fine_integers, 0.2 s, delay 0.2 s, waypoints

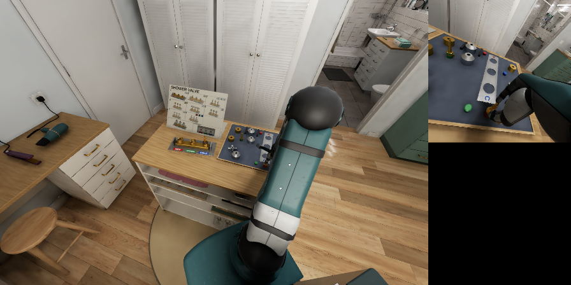R 402 -333 72, 15 16 -98, 46 -88 -7, 11, tips 15 28 124, 15 65 126, 7 43 74. Base. Head -21 46. Camera -10 143 774, 66 -25 -71, -37 -93 -1
40169,-33314,7164,-29250,-7091,-2850,1103,1480,2819,12440,1496,6532,12553,661,4313,7364,0,0,0,-3741,8053

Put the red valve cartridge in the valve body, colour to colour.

40170,-33323,7179,-29209,-7214,-2779,0,1490,3645,12444,1641,5470,12572,620,4335,7343,-34,-1,-1,-3747,8051
